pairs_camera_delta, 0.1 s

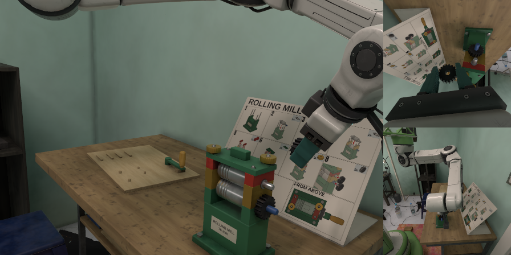R 207 43 571, -15 59 79, -71 49 -51, 41. Base. Camera 393, 4 -97 -23

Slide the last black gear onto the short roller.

position x=-30 y=+14 z=-33 rotation rx=+0.0 ry=+0.5 rz=+1.1 grip=-39 | base forward=+0 left=+0 turn_left=+0.0
